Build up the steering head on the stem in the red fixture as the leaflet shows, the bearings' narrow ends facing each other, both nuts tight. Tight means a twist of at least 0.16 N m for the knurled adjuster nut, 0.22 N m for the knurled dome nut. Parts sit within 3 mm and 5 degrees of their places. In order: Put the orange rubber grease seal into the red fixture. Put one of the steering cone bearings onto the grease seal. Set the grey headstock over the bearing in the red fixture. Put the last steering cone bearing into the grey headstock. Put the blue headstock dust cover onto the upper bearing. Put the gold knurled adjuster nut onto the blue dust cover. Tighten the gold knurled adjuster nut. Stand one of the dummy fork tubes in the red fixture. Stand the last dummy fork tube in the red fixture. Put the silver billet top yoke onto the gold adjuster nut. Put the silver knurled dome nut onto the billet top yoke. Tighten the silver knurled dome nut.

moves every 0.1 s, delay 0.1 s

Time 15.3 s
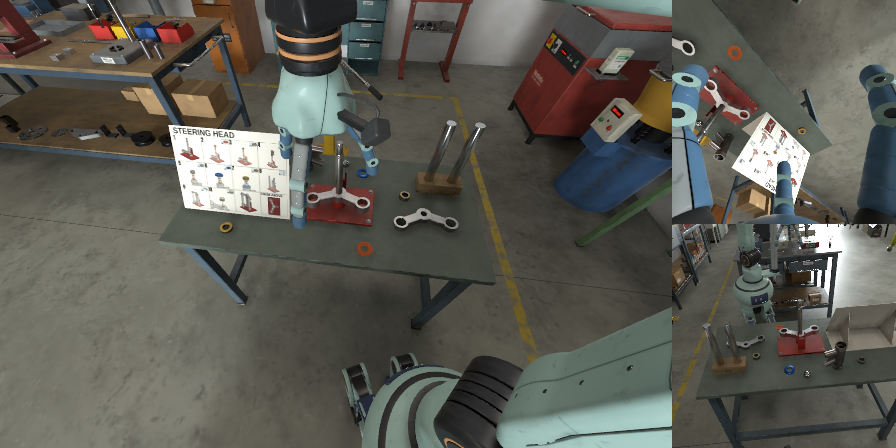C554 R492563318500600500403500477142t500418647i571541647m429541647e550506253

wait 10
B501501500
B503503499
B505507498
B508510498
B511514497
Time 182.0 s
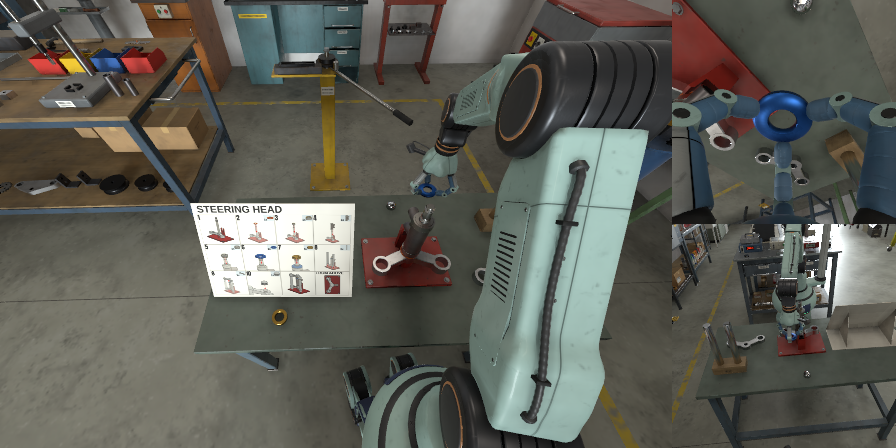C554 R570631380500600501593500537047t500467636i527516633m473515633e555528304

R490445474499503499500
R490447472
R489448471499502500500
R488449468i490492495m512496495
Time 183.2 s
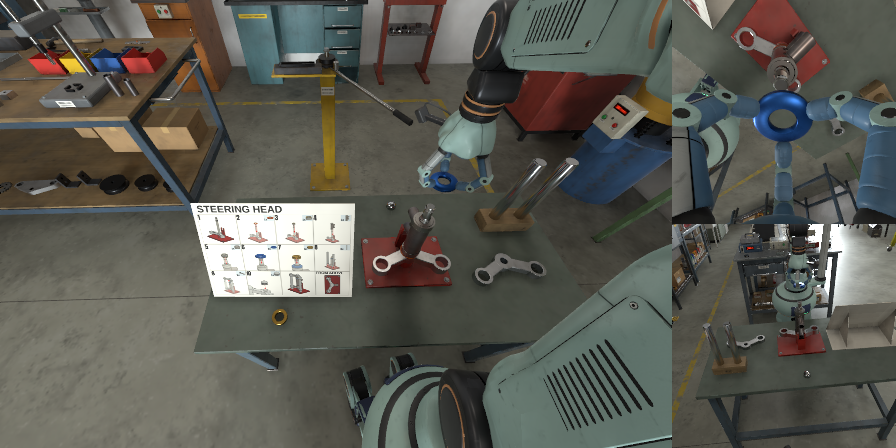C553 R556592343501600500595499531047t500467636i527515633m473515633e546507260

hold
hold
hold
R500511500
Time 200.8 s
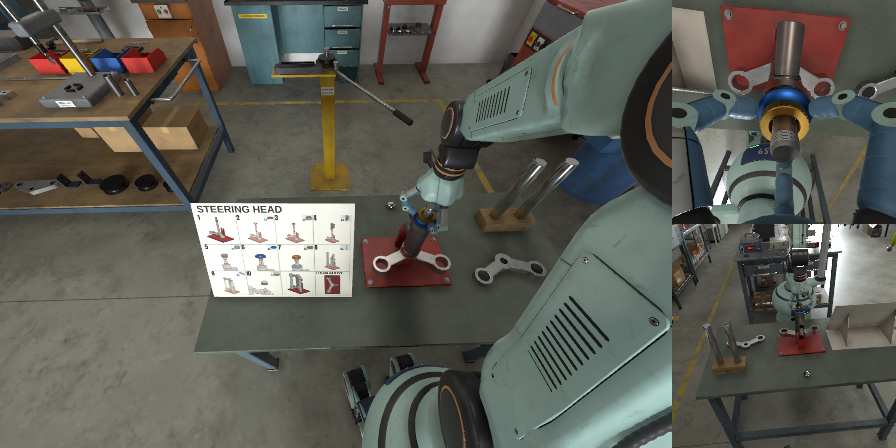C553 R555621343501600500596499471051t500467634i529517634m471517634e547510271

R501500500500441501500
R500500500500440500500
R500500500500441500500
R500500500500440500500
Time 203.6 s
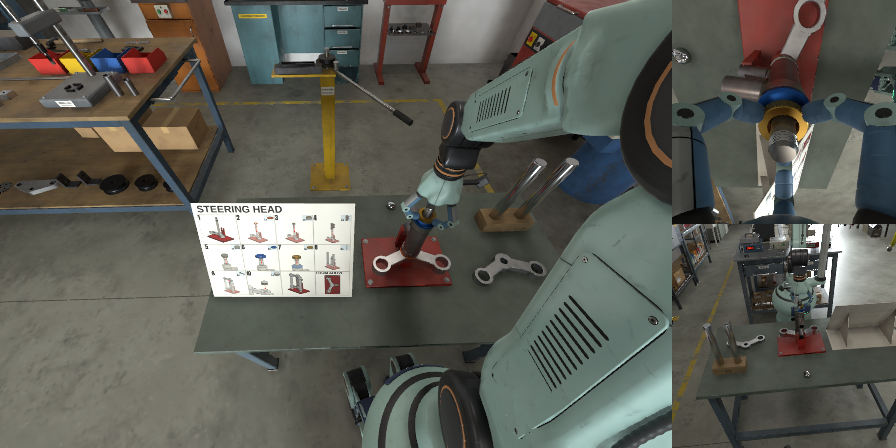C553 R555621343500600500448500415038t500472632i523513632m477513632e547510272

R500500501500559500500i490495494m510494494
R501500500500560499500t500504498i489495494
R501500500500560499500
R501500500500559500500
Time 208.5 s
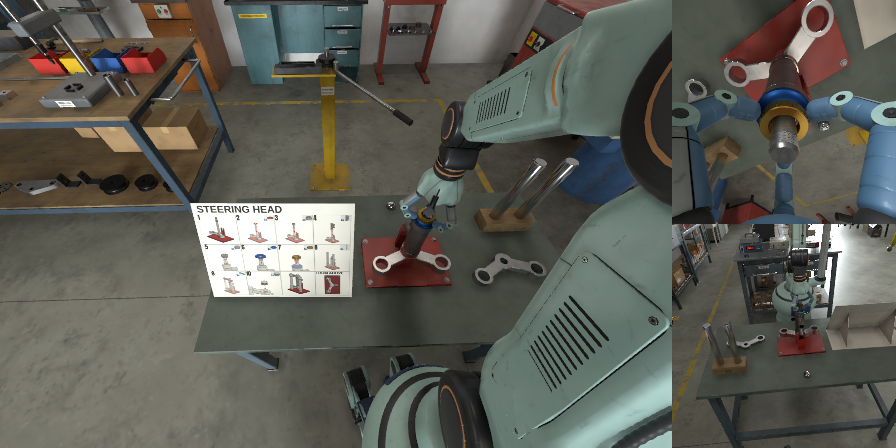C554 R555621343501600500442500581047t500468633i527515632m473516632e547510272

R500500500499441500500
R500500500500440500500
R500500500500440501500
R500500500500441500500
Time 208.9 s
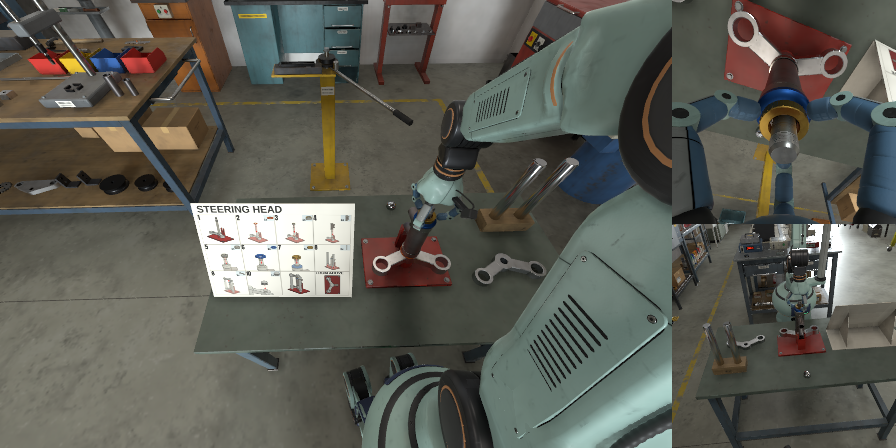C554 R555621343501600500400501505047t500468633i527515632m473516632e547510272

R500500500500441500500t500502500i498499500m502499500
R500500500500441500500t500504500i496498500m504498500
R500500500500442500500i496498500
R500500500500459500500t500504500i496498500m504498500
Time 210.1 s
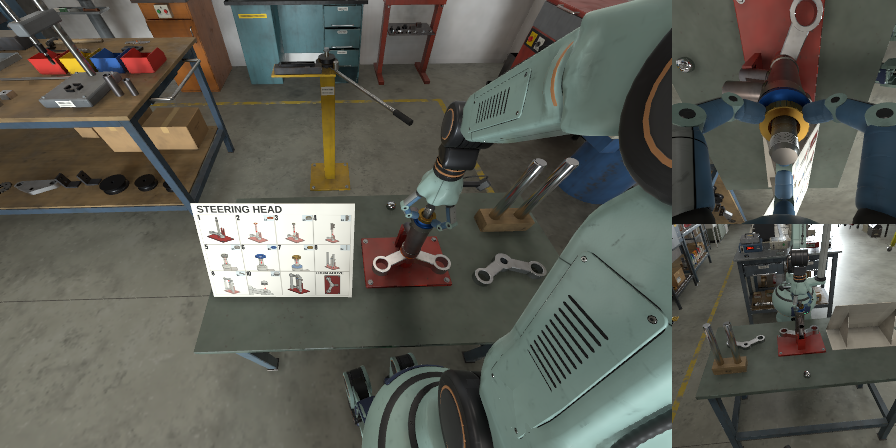C554 R555621343500600500440500420037t500473632i523513632m477513632e547510272

R500499500500559500500
R500499500500559500500
R500499500500559500500
R500499500500560500500
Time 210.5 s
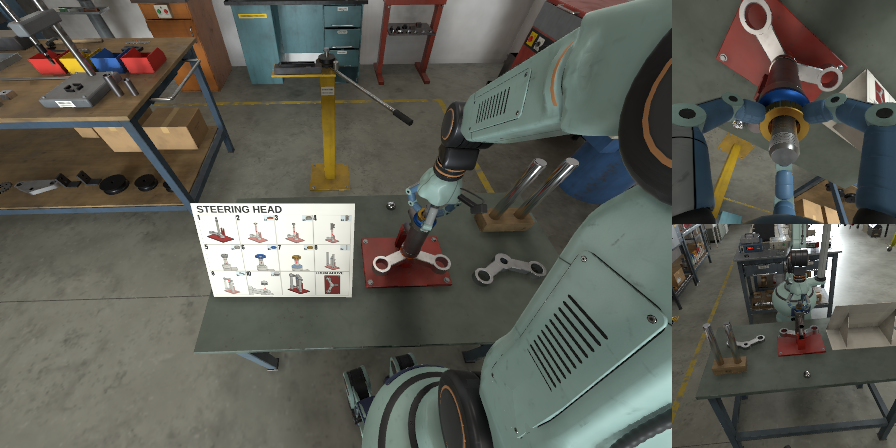C554 R555621343500600500400500508037t500473632i523513632m477513632e547510272

R500499500500559500500
R500499500500560500500
R500499500500560500500
R500499500500560499500
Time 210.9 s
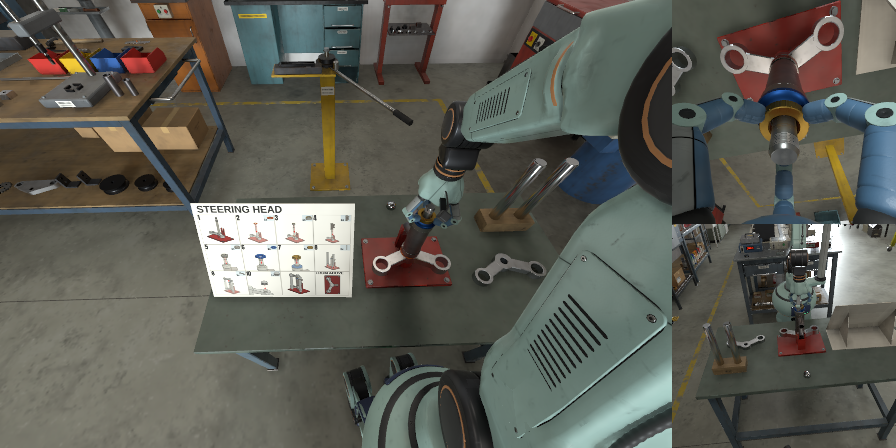C554 R555621343500600500444500583037t500473632i523513632m477513632e547510272

R500499500500560499500
R500499500501560500500
R500499500501560500500
R500499500500560500500
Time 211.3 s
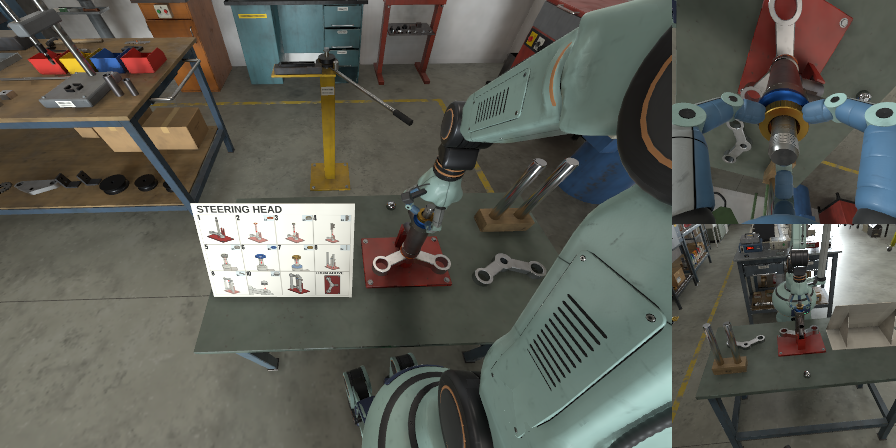C554 R555621343500600500519500598037t500473632i523513632m477513632e547510272

R500499500500559500500
R500499500500559500500
R500499500500560499500
R500499500500560499500
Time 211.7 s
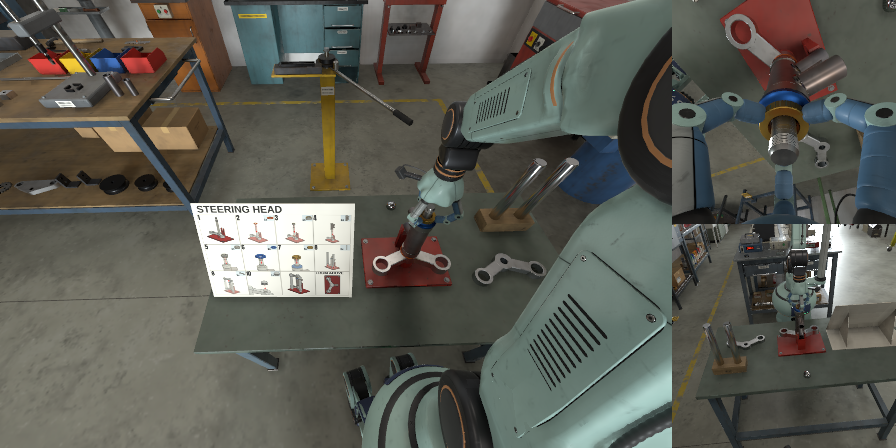C554 R555621343500600500593500536037t500473632i523513632m477513632e547510272

R500499500501559499500
R500499500501560500500
R500499500500559500500
R500499500500560500500
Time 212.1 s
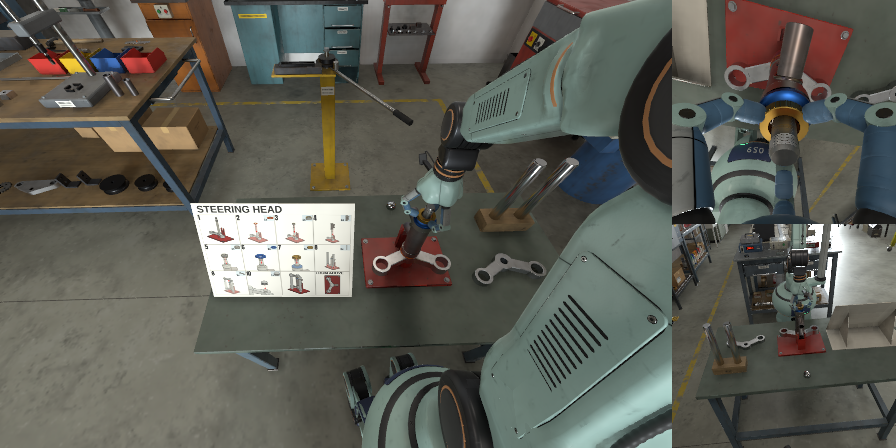C554 R555621343500600500587500450037t500473632i523513632m477513632e547510272

R500499500500560499500
R500499500500559500500i491495496m509495496
R500499500500542500500t500503498i496498498m504498498
R500499500500519500500t500499500i501500500m499500500
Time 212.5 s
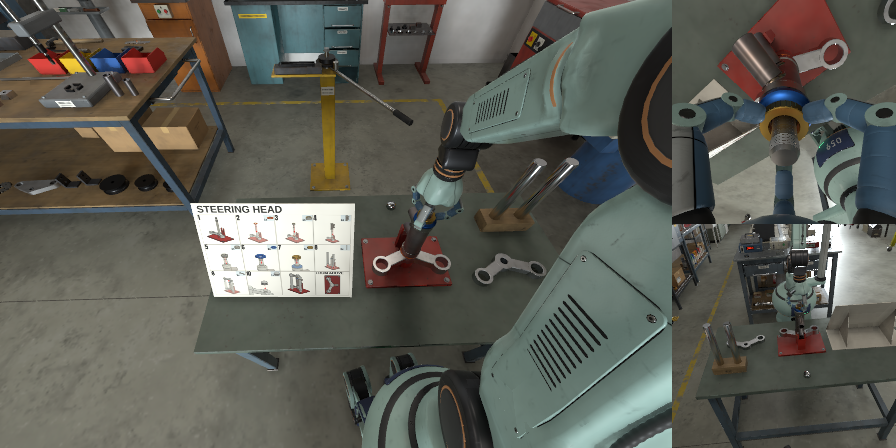C554 R555621343500600500527500404037t500473632i523513632m477513632e547510272

R500500500500504500500t500497500i502501500m498501500
R500500500500501500500t500496500i503502500m497502500
hold
Ri501501500
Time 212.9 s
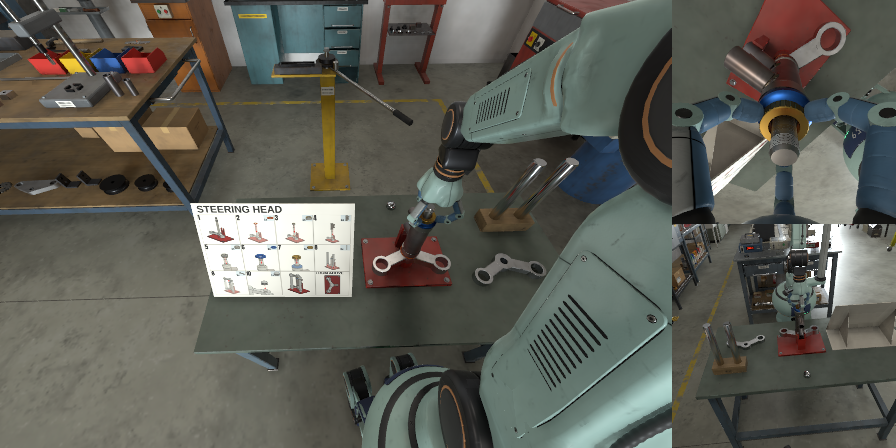C553 R555621343500600500509500400043t500471632i526514632m475515632e547510272

R500500500500499500500
R500500500500483500500m499500500
R500500500500461500500
R500500500500448500500i501500500
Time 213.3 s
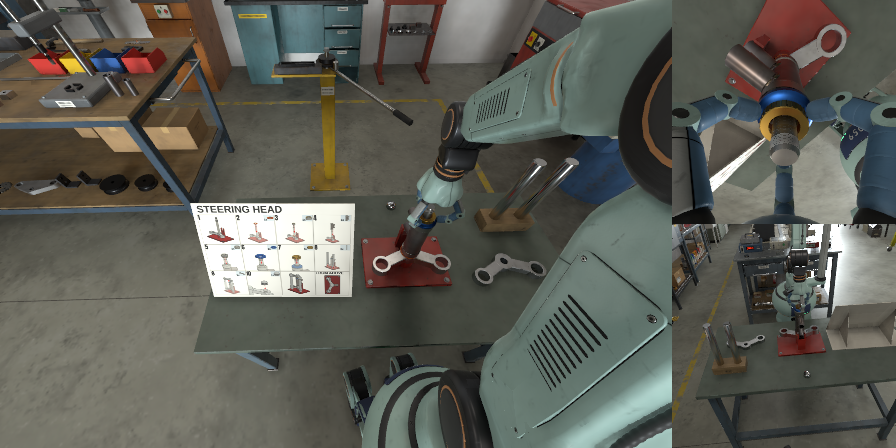C554 R555621343500600500528500404046t500469632i527515632m473516632e547510272

R500500500500445500500
R500500500500445500500
R500500500499444500500
R500500500499445500500
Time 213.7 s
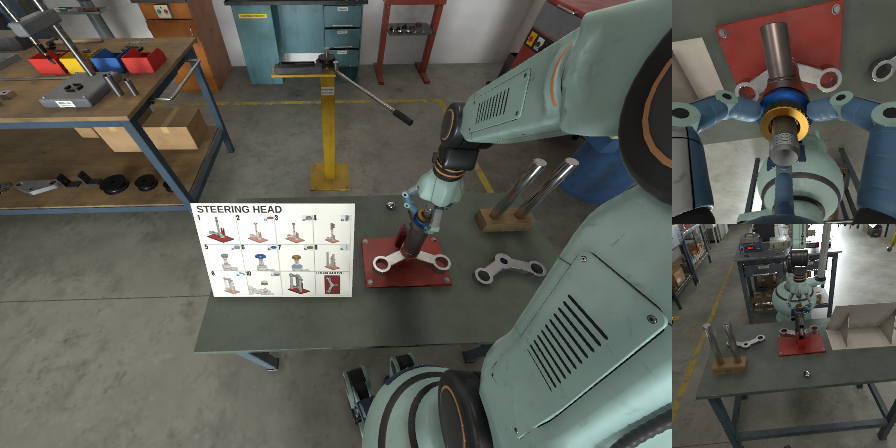C554 R555621343500600500584500446047t500469632i527515632m473516632e547510272

R500500500500444500500
R500500500500444501500
R500500500500444501500
R501500500500446500500
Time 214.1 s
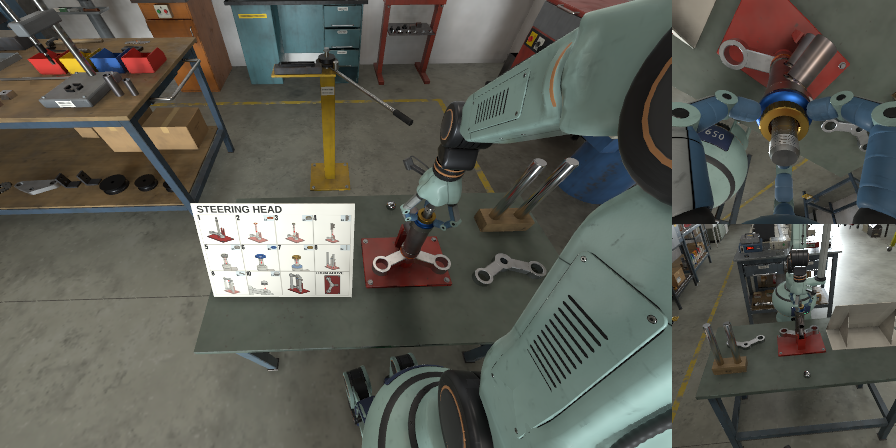C553 R555621343500600500593500536047t500469632i528515632m473516632e547510272

R500500500500445500500
R500500500500444500500
R500500500499445500500
R500500500499444500500
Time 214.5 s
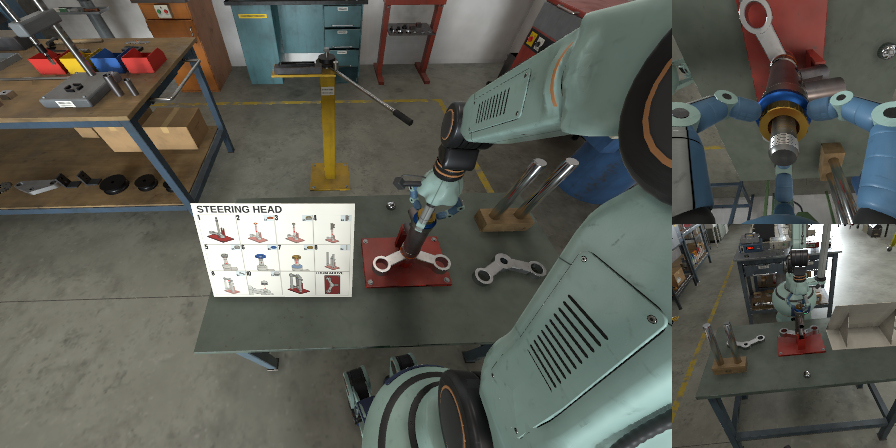C554 R555621343500600500546499589047t500469632i528515632m473516632e547510272

R500500500500445500500
R500500500500446500500
R500500500500445500500
R500500500499445500500
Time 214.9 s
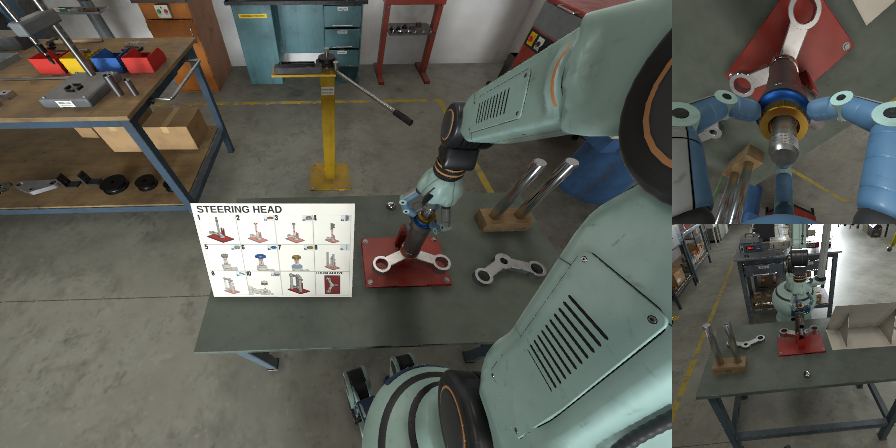C553 R555621343501600500456500590047t500469632i528515632m473516632e547510272

R500500500499444500500
R500500500500445500500
R500500500500444501500
R500500500500444500500
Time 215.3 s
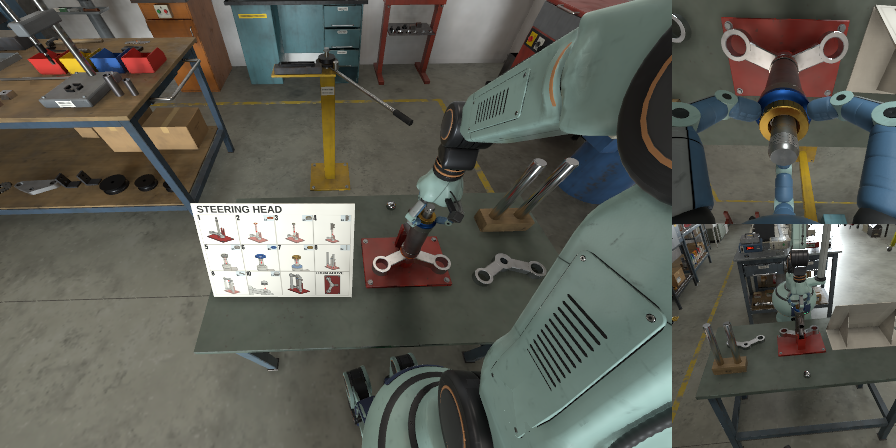C554 R555621343501600500407501537047t500469632i528515632m473516632e547510272

R500500500500446500500
R500500500500445500500
R500500500500445500500t500501500i498499500m502499500
R500500500500444500500t500504500i496498500m504498500
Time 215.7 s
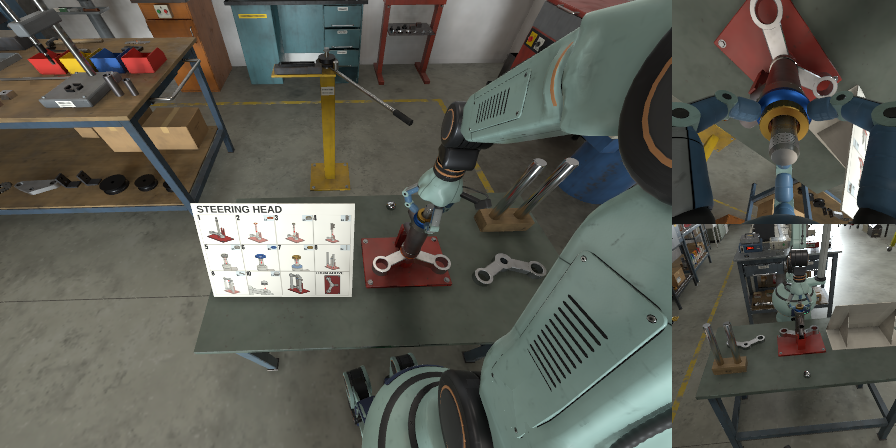C554 R555621343500600500410500456047t500469632i528515632m473516632e547510272

R500500500500444500500i496498500
R500500500500461500500i496498500m504498500
R500500500500483500500i499500500m501500500
Rt500504499i496497498m504498498
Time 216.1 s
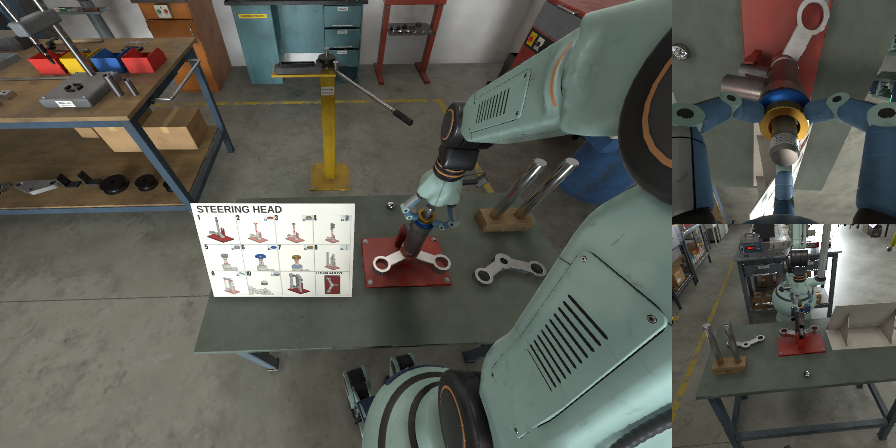C554 R555621343500600500466500406040t500472632i524514633m476514633e547510272

Rt500507497i492495495m509495495
R500500500500502500500t500509496i489493493m511494493
R500500500500518500500i490493494m511494494
R500499500500542500500
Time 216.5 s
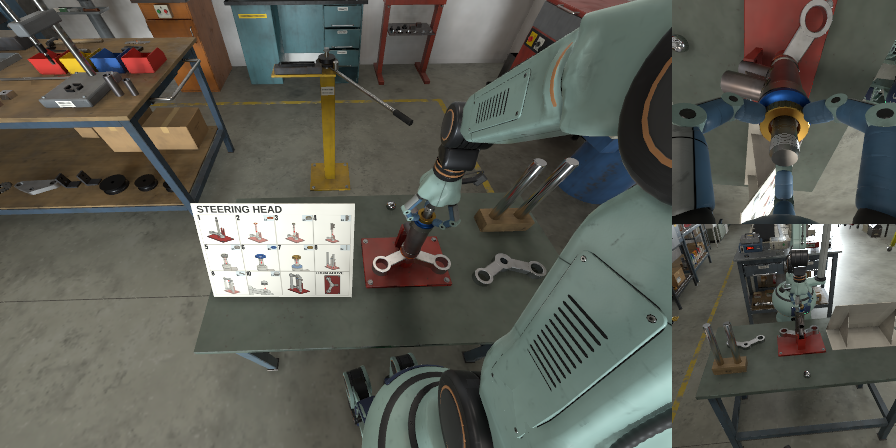C554 R555621343500600500466500406038t500474632i523514632m477513632e547510272

R500499500500556500500t500507497
R500499500500559500500
R500499499500560500500m509494495
R500499499500560500500
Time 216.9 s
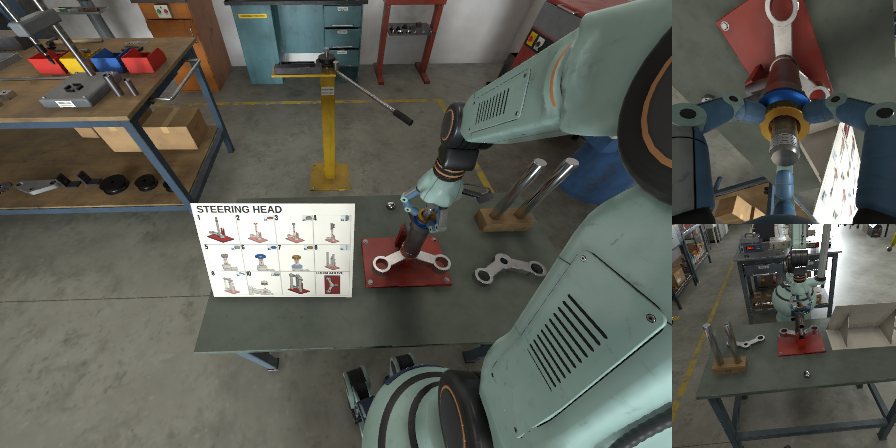C554 R555622343500600500407500464037t500474632i524513632m477514632e547510272

R500499500500560500500
R500499500500560500500
R500499500500559500500
R500499500500560500500
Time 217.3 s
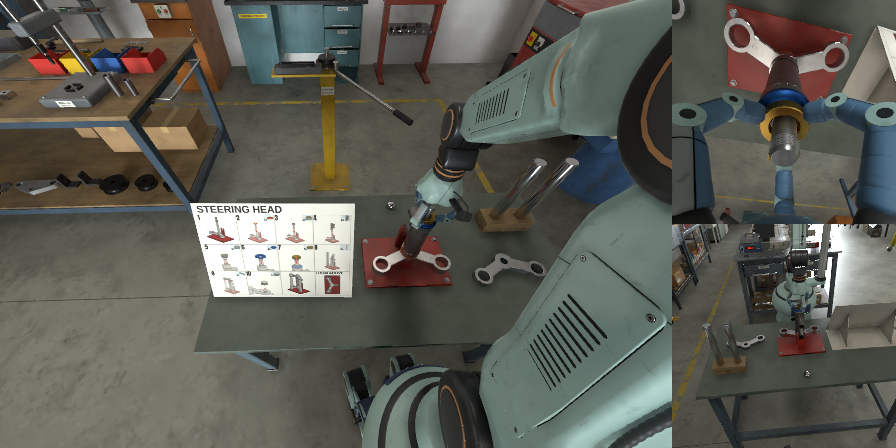C554 R556622343501600500408500540037t500474632i524513632m477514632e547510272

R500499500500561500500
R500499500500560500500
R500499500501559500500
R500499500501559500500
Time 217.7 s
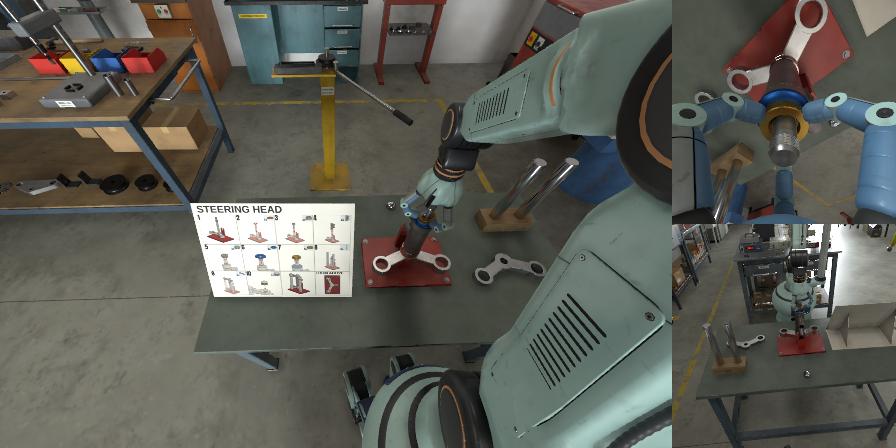C554 R556622343500600500475501597037t500474632i524513632m477514632e547510272

R500499500500559500500
R500500500500560500500
R500499500500561499500
R500499500500560499500t500508496i490495495
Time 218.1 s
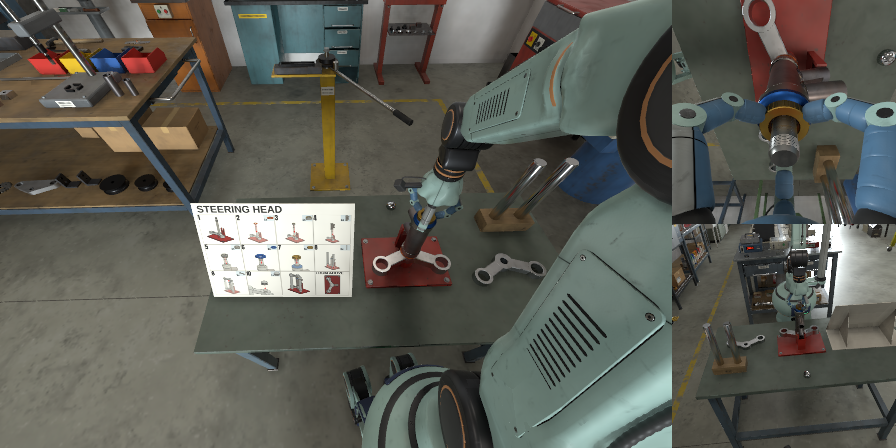C554 R556622343500600500559500580037t500474632i524513632m477514632e547510272

R500500500501560500500
R500499500501559500500
R500499500500560500500
R500499500500560500500
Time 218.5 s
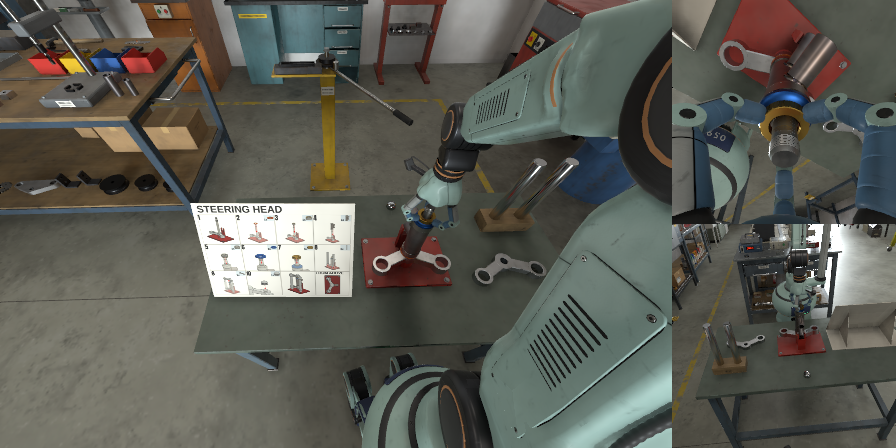C554 R555622343500600500600500504037t500474632i524513632m477514632e547510272

R500499500500560499500
R500499500500559499500
R501499500500560500500
R501499500500559500500t500507497i491495496m508494496
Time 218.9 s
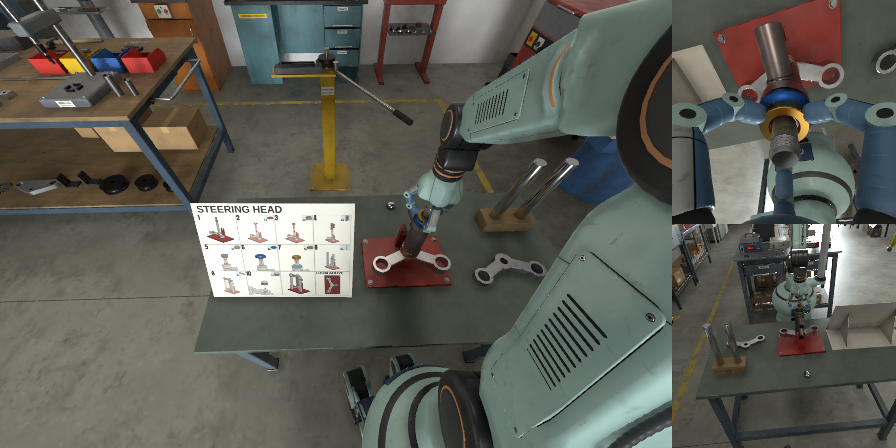C554 R555622343501600500565500424037t500474632i524513632m477514632e547510272

R500499500500543500500t500503498i496498498m504497498
R500499500500518500500t500499500i501500500m500501500
Rt500497500i502501500m498501500
Rt500497500i503502500m497502500
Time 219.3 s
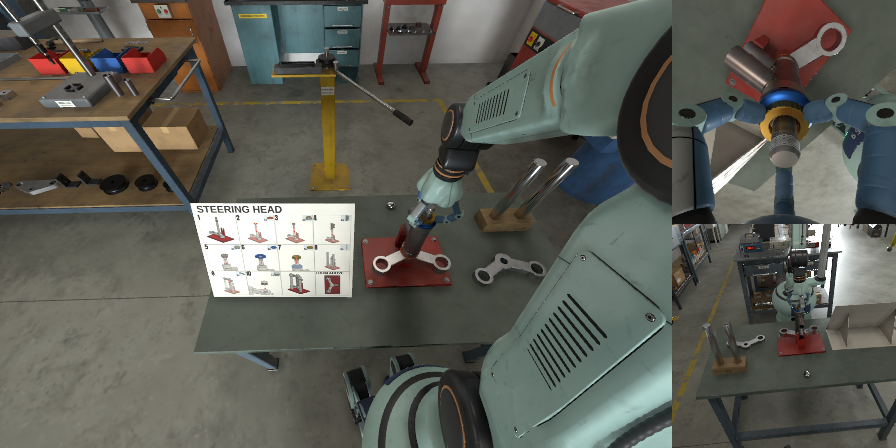C554 R555622343500600500509500400040t500472632i525514632m476514633e547510272

hold
hold
R500500500500477500500t500498500
R500501500500454500500m499500500
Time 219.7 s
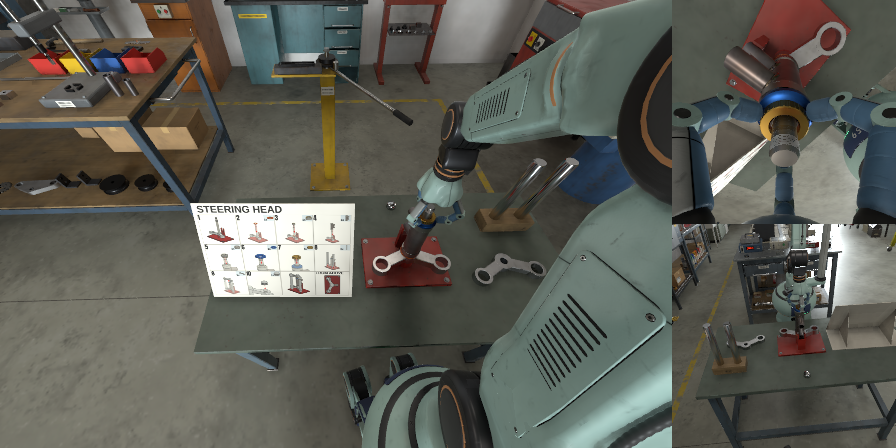C554 R555622343500600500509500400045t500470632i527515632m474516633e547510272

R500501500500445500500
R500500499500444500500
R500499500500444500500
R500500500500445500500
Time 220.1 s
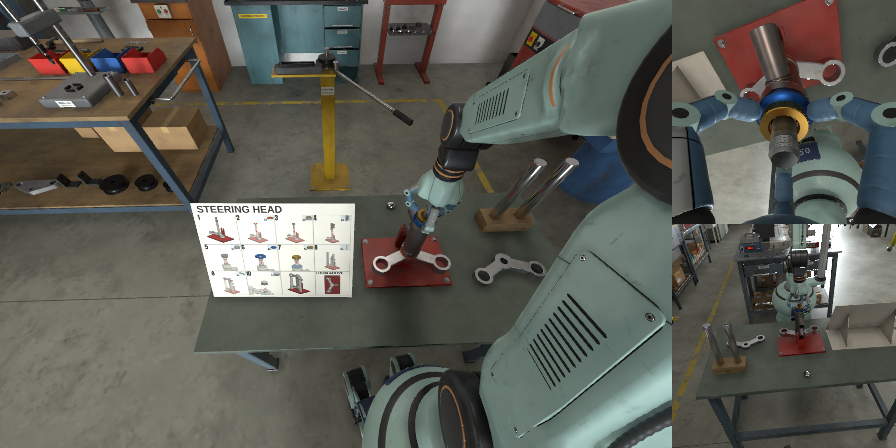C554 R555622343500600500582500442047t500469632i527516632m473516633e547510272

R500500500500446500500
R500500500500446500500
R500500500499445500500
R500500500499445500500
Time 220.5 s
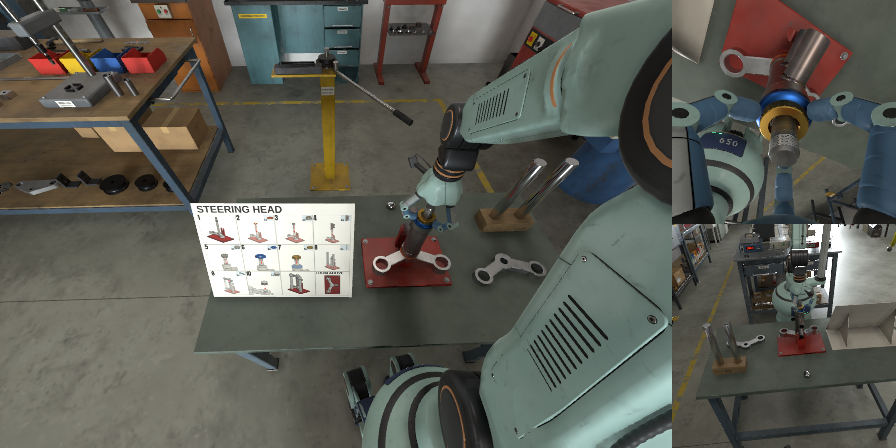C554 R555622343501600500599499511047t500469632i527516632m473516633e547510272

R500500500500445501500
R500500500500445501500
R500500500500445500500
R500500500500445500500
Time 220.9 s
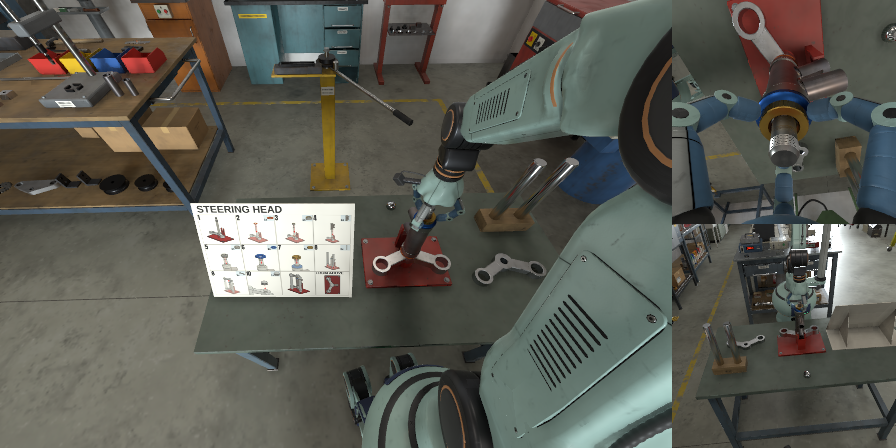C553 R555622343500600500550500586047t500469632i527516632m473516633e547510272

R500500500499445500500
R500500500499446500500
R500500500500445500500
R500500500500444500500t500504500i496498500m504498500
